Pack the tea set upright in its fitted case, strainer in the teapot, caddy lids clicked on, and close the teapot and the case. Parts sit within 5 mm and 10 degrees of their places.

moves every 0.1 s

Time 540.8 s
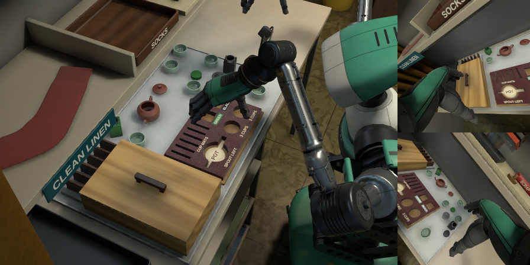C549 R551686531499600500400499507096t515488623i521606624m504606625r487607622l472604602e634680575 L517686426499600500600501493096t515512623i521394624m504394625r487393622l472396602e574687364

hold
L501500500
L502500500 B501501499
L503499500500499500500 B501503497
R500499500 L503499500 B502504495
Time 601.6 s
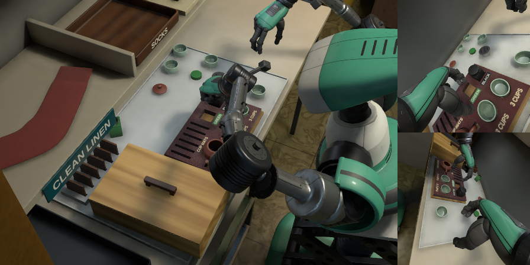C549 R558724539499600500417499444062t515508625i524585625m506585625r490540566l479539560e643725558 L517737483503600503563501422060t515491625i524416626m506416625r490460566l479461559e523671380

L457498486499480501500e499502495
L456498490499481501500e500500502
L456499495499481501500e499500508
L455498498500481501500e499500513
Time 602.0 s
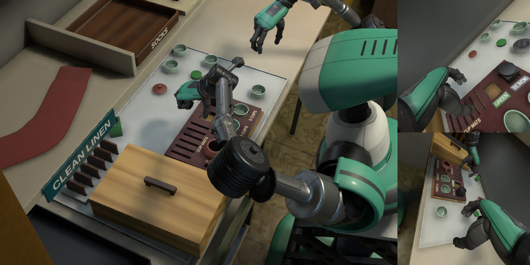C549 R558724539499600500417499444062t515508625i524585625m506585625r490540566l479539560e643725558 L498737478502600503582500442060t515491625i524416626m506416625r490460566l479461559e523672379

L455498499500480501500e499501517
L455498500500480501500e498503519
L454498500499481501500e497505520
L454498500499481501500e498505523
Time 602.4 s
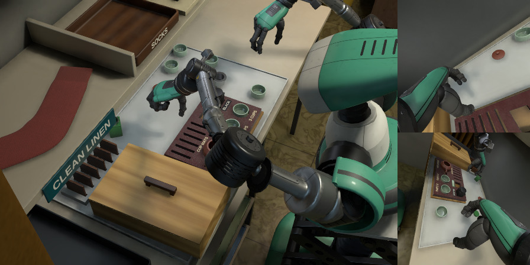C549 R558724539499600500417499444062t515508625i524585625m506585625r490540566l479539560e643725558 L479736477501600502595500467060t515491625i524416626m506416625r490460566l479461559e522674386

L455499500500480501500e498507526
L455498500500480501500e498509528
L455498500500481501500e495516529
L455498500500481501500e494523529
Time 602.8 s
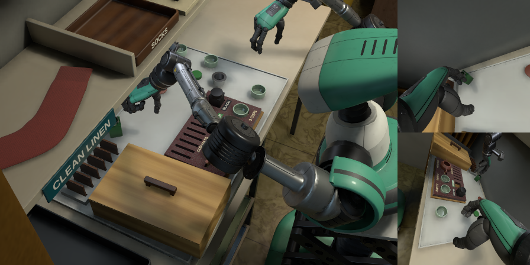C549 R558724539499600500417499444062t515508625i524585625m506585625r490540566l479539560e643725558 L460735477500600502600500495060t515491625i524416626m506416625r490460566l479461559e520678397

L455500500500480501500
L456501500500481501500
L463508500500484501500
L473514500500488501500
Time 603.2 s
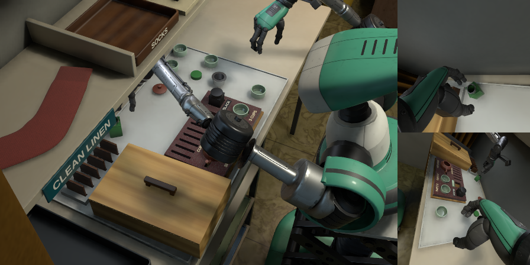C549 R558724539499600500417499444062t515508625i524585625m506585625r490540566l479539560e643725558 L442736476500600501598500521060t515491625i524416626m506416625r490460566l479461559e519690413

L485511500
L495504500499498501500
hold
hold
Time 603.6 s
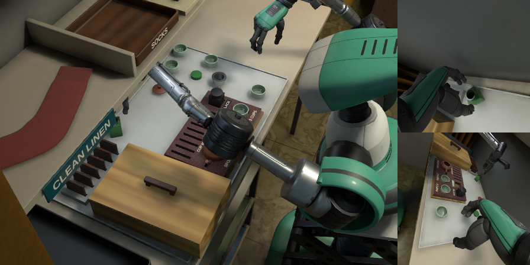C549 R558724539499600500417499444062t515508625i524585625m506585625r490540566l479539560e643725558 L438739476499600501596501527060t515491625i524416626m506416625r490460566l479461559e521695419

L500500500
hold
L499506499e496506498
L499515499500499500500t501495500i500502500m500503500r500500499e495511498
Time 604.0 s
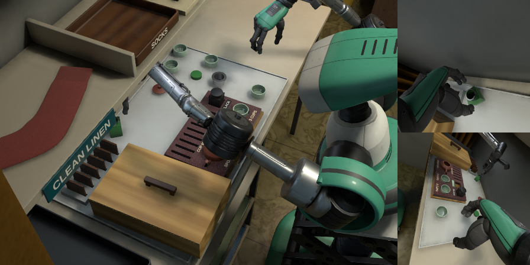C549 R558724539499600500417499444062t515508625i524585625m506585625r490540566l479539560e643725558 L438740476499600500596501527060t515491625i524416626m506416625r490460566l479461559e520696419

L499524499500498499500t500499500m500502500r500501500e495516500
L500525500t500498500r500501500e496512499
L501520500t500492499i500504499m500504499r500500498l500500499
L501509500t500499500i500501500m500501500r500499500l501500500
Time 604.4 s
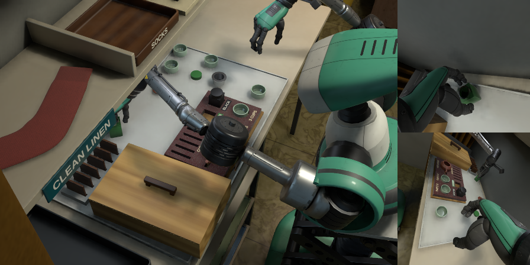C549 R557724539499600500417499444062t515508625i524585625m506585625r490540566l479539560e643725558 L438750476500600500596500528053t515487625i524419625m506419625r490460565l478461559e519701418

hold
Ll500500501
L500500500
Lt500496500i500505500m500505500
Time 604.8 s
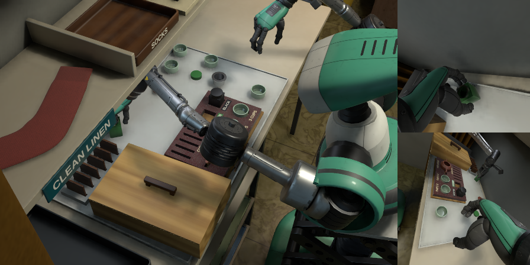C549 R558724539499600500417499444062t515508625i524585625m506585625r490540566l479539560e643725558 L438750476500600500596500528053t515487625i524419626m506419625r490460566l478461560e518701418

Lt500495500
Lt500495500i500505500m500505500
Lt500495500i500506500m500505500
Lt500496500i500506500m500505500
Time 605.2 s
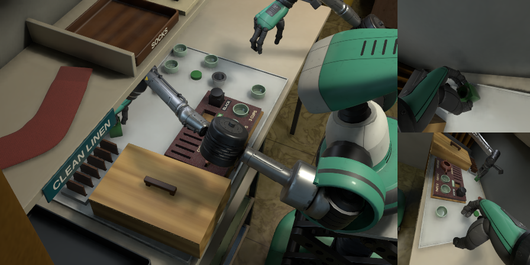C549 R558724539499600500417499444062t515508625i524585625m506585625r490540566l479539560e643725558 L438750476500600500596500528039t515481625i524427626m506426625r490460566l478461560e518701418

Lt500495500i500506500m500505500
Lt500500499i500503500m500502500
Lt501492498i499504499m500503499r500500499l501500499
Lt501484496i499507498m500506498r500500497l501500497
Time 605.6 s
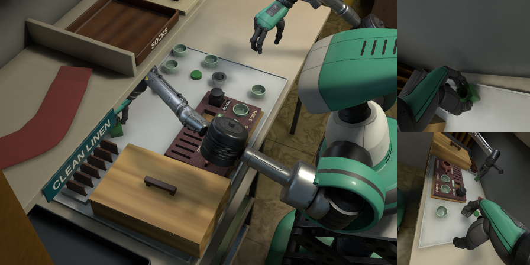C549 R558724539499600500417499444062t515508625i524585625m506585625r490540566l479539560e643725558 L438750476500600500596500528036t515480624i524429626m506428625r490460565l479461559e518701418

Lt502478495i499509497m500508497
L503493500500501501500r500500497l501500497
L507482501500502501500i499510498m499509497r500500497l501500498
L517477502501505501500l500500498
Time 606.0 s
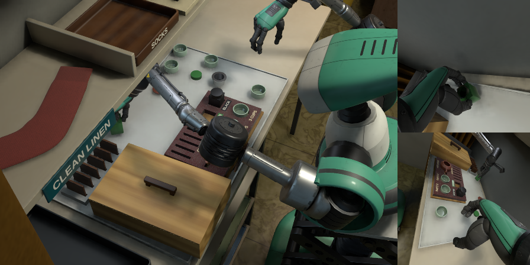C549 R557724539499600500417499444062t515508625i524585625m506585625r490540566l479539560e643725558 L440746476499600501596501526035t515479624i524429625m506429625r490460561l480461556e518699416

L532482504502508501500r500500497l500500498
L543488504502511502500
Re499500500 L549491505503513502500r500499497l500499498e498474463
L553493506503515502500e500477468
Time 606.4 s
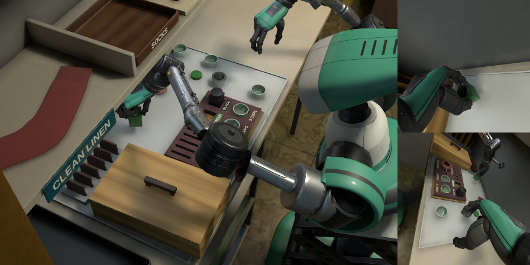C549 R557724539499600500417499444062t515508625i524585625m506585625r490540566l479539560e643725558 L457741479496600505599504511035t515479624i524429625m506429625r490459558l479460553e516688402

L554494506503515502500e502481471
Re502497500 L554493507503515502500m500509497r499499498l500499498e502485476
L554494507504515501500e503488480
L554492507504515501500
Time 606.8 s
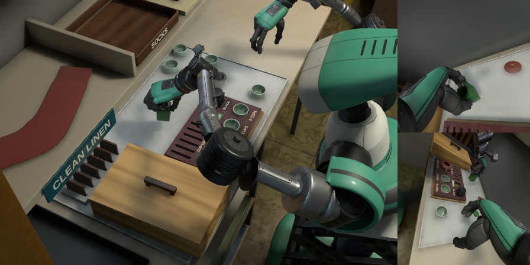C549 R558724539499600500417499444062t515508625i524585625m506585625r490540566l479539560e644724558 L480738482493599511599508490035t515479624i524429625m506429625r490458556l478459551e518681392

L554495506504515501500t501480495r500498499l500499499
L553493507504515502500
L553495507503514501500e504491492
L549497506503513501500e504492495
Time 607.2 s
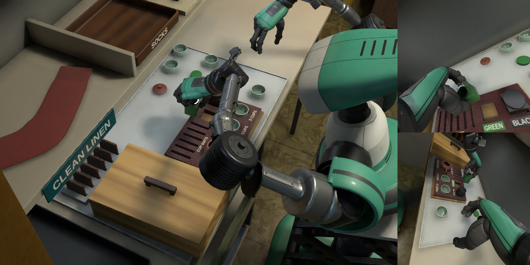C549 R557724539499600500417499444062t515508625i524585625m506585625r490540566l479539560e644725558 L501736486493598517595512470035t515479624i524429625m506429625r490457556l478458550e519678387

L540504505503511500500e502496498
L527511503502508500500
L513508501
L504503500
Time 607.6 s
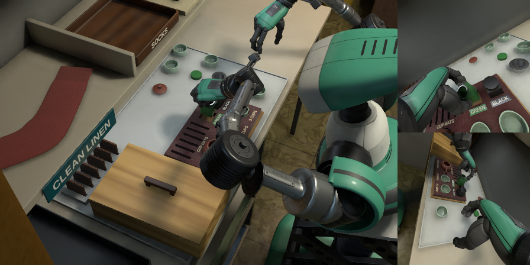C549 R557724539499600500417499444062t515508625i524585625m506585625r490540566l479539560e644725558 L511739487494598520591513462035t515479624i524429625m506429625r490457556l478458550e519677387

hold
hold
L499505501500501501500
L499509501500502503500
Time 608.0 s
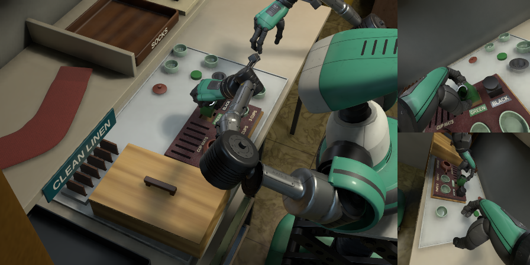C549 R558724539499600500417499444062t515508625i524585625m506585625r490540566l479539560e644725558 L511740488494598520591514461035t515479624i524429625m506429625r490457556l478458550e519678387

L500510500
L500506499
L501503496
L502501494
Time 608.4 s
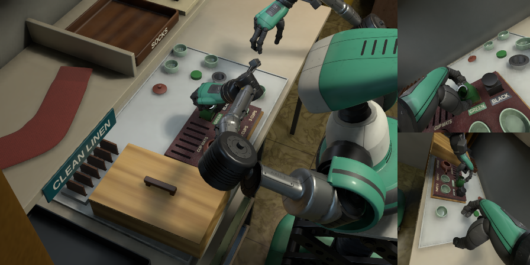C549 R558724539499600500417499444062t515508625i524585625m506585625r490540566l479539560e644725558 L511743487492598520590515460035t515479624i524429625m506429625r490457556l478458550e518679387

L502501496498500500500
L500503500496500499500
L499505504493500498500
L498507506490500497500
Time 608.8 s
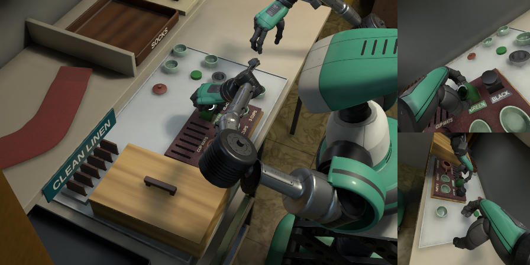C549 R558724539499600500417499444062t515508625i524585625m506585625r490540566l479539560e644725558 L511744487494599514591511459034t515478624i524429625m506428625r490457556l478458550e519679388

L498508507489500496500
L499508507490500497500
L500506505494500498500
L500503502e502498505
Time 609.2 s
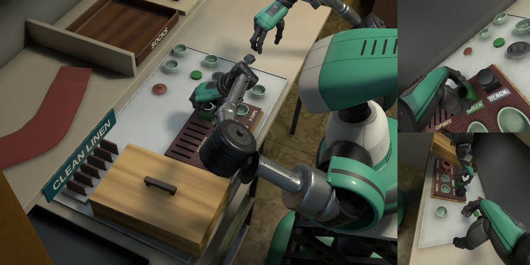C549 R558724539499600500417499444062t515508625i524585625m506585625r490540566l479539560e644725558 L510747489498600502591502459035t515478624i524429625m506428625r490457556l478458550e519680396

hold
hold
hold
R488503501500502500500t500505500i500494500m500495500 Lt501490499i499506499m500505499
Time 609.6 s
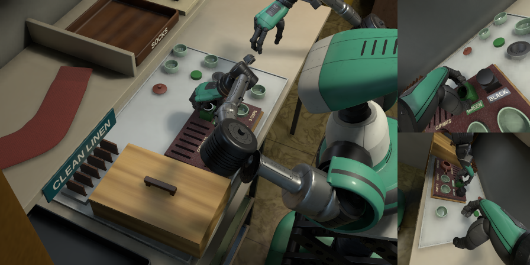C549 R557724539499600500417499444061t515508625i524585625m506585625r490540566l479539560e644725558 L510747489498600502591502459035t515479624i524429625m506428625r490457556l478458550e519679396

R475507502500503500500 Lt501500500i500501500m500501500
R463513503500505500500t500505500m500495500 Lt500501500i500499500m500499500
R457516503500505500500t500503499m500499499 Lt500501500i500498500m500498500
R454518503501506501500t501509499i500496500m500496499r500501498l500500498 Lt500501500i500497500m500497500
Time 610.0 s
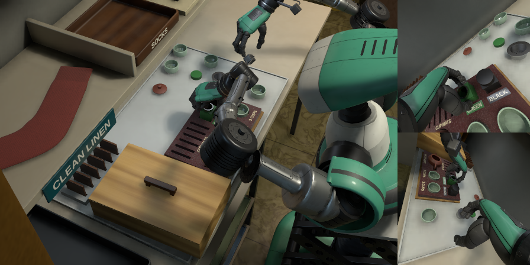C549 R542729539500600499414500449050t515515624i524579625m506580625r490540566l479539559e641711559 L510747489498600502591502459039t515481624i524427626m506427625r490457556l478458550e519679396

R453519503501506501500t500501500i500499500m500499500r500501500l501500500 L500498500t500502500i500497500m500497500
R452520503500506501500i500501500r500500501 L500487499t500507500i500491500m500492500r500502504l500502503
R451520504500506502500l500500501 L499475496500501500500t500510500i500489500m500490500l500501503
R452519503500507502500 L496471482500506500500r500502507l501502506
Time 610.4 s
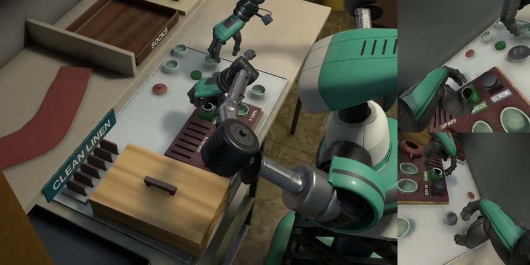C549 R522738540500600499410499457048t515515624i524579625m506579625r490540566l479539560e629692558 L510741488498600502590503457057t515489624i524417626m506417625r490459559l478459553e520678394

R452519503500507501500t500499500 L492476466500512500500m500496500r500500504l501501503e498497452
R453520502500506501500 L489482455500516499500r500500504e499502438
R455521501501505501500 L488488450500517499500l500500502
R466523502501504501500 L488491449500517499500r500500502
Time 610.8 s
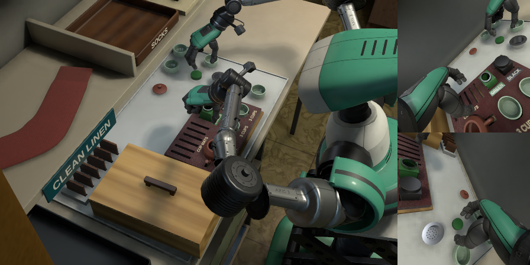C549 R504746541500600500407500464049t515515624i524579625m506579625r490540566l478539560e610684555 L506734469499600503579503438062t515492624i524415626m506415625r490459564l478460557e520679371

R478523501500503502500 L488492449499518499500r500500502
R491516501 L488492449499518499500l500500502
R497506500500501501500 L489491449499518500500r500501501e519524445
R500499500 L489491449499517500500l501500501e522524451
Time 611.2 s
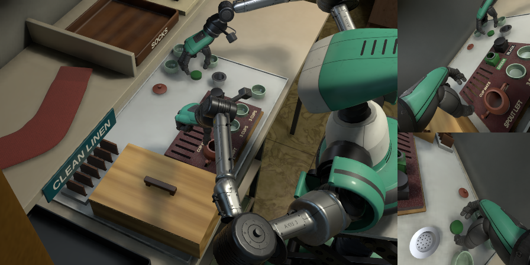C549 R500752541499600499406499466049t515515624i524579625m506579625r490540566l478539560e604686554 L502731448500600503561503421062t515492624i524415626m506415625r490459566l478461559e526689346

L488491449499517500500e524524456
L488493449499518499500
L488492449499518500500
L488493449499518500500
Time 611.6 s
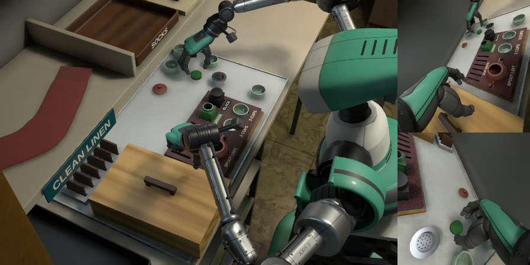C549 R500751541499600499406499466049t515515624i524579625m506579625r490540566l478539560e604685554 L498728427500600503540503408062t515492624i524415626m506415625r490460566l479460559e536700330

L488491449499517500500
L488493450498517499500
L488494452498517500500
L489495458499515500500
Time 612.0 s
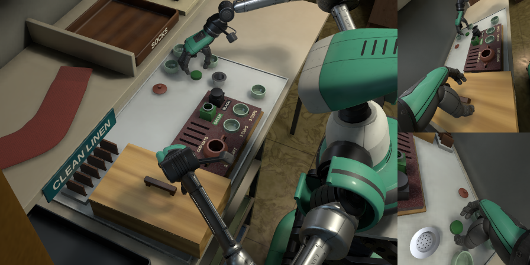C549 R500751541499600499406498466049t515515624i524579625m506579625r490540566l478539560e604685554 L494725407500600502517502401062t515492624i524415626m506415625r490460566l479460559e544706323

L492497466499512500500
L496498480499507500500
hold
hold
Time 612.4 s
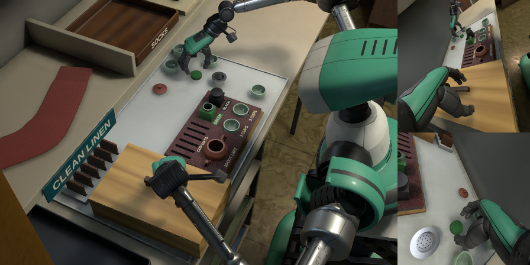C549 R500751541499600499406499466049t515515624i524579625m506579625r490540566l478539560e604685554 L492725400500600502508502400062t515492624i524415626m506415625r490460566l479460559e546708322

hold
hold
R500506500 L500500500
R500512501
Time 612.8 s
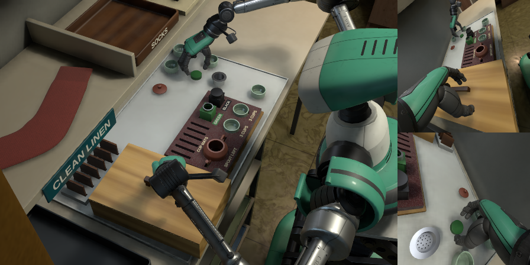C549 R500753541499600499406499466049t515515624i524579625m506579625r490540566l478539560e604686554 L492725400500600501509501400062t515492624i524415626m506415625r490460566l479460559e546708322

R500515501
R501513501
R501508500
hold
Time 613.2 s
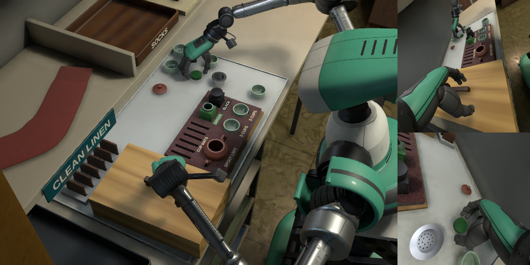C549 R500757541499600499406498466049t515515624i524579625m506579625r490540566l478539560e603687554 L492725400500600501509501400062t515492624i524415626m506415625r490460566l479460559e545708322

hold
Rt500503500i500497500m500497500
R500500500t500505500i500495500m500495500
Rt500505500
Rt500504500i500495500m500495500
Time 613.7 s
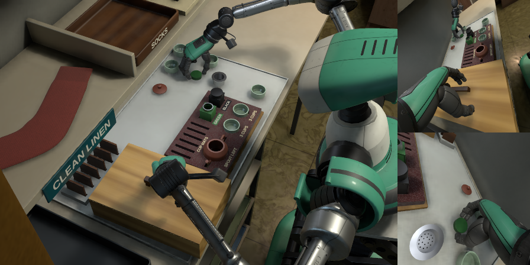C549 R500758541499600499406498466040t515519624i524574625m506574625r490540566l478539560e603687554 L492725400500600501509501400062t515492624i524415626m506415625r490460566l479460559e545708322

Rt500504500i500496500m500495500
Rt500504500i500496500m500495500
Rt500499500i500496500m501500500
Rt500499500i500499500m500501500
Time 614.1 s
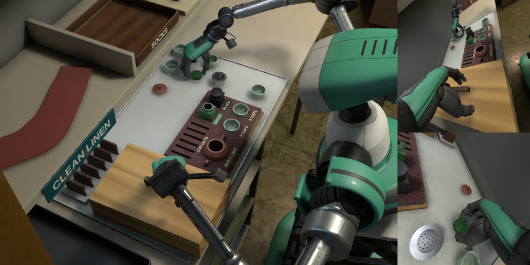C549 R500757541499600499406498466036t515520625i524570625m507571625r490540566l478539560e603687554 L492725400500600501509501400062t515492624i524415626m506415625r490460566l479460559e545708322

Rt500505499m500498499r500500499
Rt501511498i499498500m499495499r500500497l501500498
R500498499t501508499i499498500m500496499
R501488497t500507499i499497499m500496499r500500497l501500497
